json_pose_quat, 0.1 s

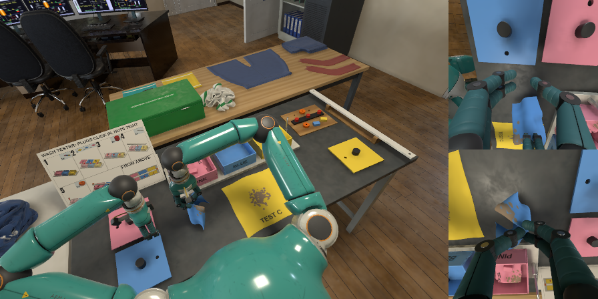R 394 53 139, -1 0 -100, -1 100 0, 0, tips 0 -5 142, 12 6 144, -12 7 144. L 367 204 131, 0 0 -100, 100 1 -1, 22, tips 0 20 145, 12 -19 146, -12 -19 147. Base. Camera -85 67 850, 66 -24 -71, -42 -90 -9
{"right": {"position": [0.394, 0.053, 0.139], "rotation": [0.004, 0.003, -1.000, -0.001], "gripper": 0.000, "thumb": [0.000, -0.005, 0.142], "index": [0.012, 0.006, 0.144], "middle": [-0.012, 0.007, 0.144]}, "left": {"position": [0.367, 0.204, 0.131], "rotation": [0.000, -0.703, -0.711, 0.003], "gripper": 0.022, "thumb": [0.000, 0.020, 0.145], "index": [0.012, -0.019, 0.146], "middle": [-0.012, -0.019, 0.147]}, "base": [0.000, 0.000, 0.000]}

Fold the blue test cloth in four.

{"right": {"position": [0.397, 0.048, 0.158], "thumb": [0.000, 0.022, 0.123], "index": [0.012, -0.017, 0.132], "middle": [-0.012, -0.016, 0.132]}, "left": {"index": [0.012, -0.020, 0.146]}}
